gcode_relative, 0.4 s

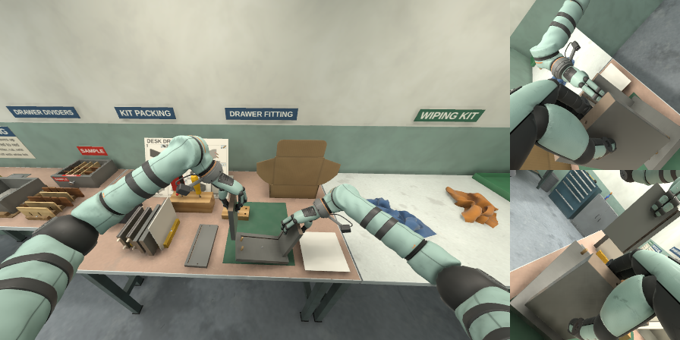R 479 -114 112, -4 31 -95, -13 94 32, 40, tips 13 13 104, 18 66 105, 4 65 105. L 462 77 249, 0 1 -100, 0 100 1, 9, tips 13 -25 105, 17 -47 105, 4 -48 105. Base. Camera 126 3 630, 81 3 -59, 3 -100 0

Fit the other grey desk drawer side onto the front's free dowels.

T1 G91 G1 X0.0 Y0.0 Z0.0 A0.0 B0.0 C0.0 S30.9
T1 M100 (thumb) -0.1 5.3 0.0
T1 M100 (index) 0.0 -5.2 0.2
T1 M100 (middle) 0.0 -5.6 -0.3
T2 G91 G1 X0.0 Y0.0 Z0.0 A0.0 B0.0 C0.0 S0.0
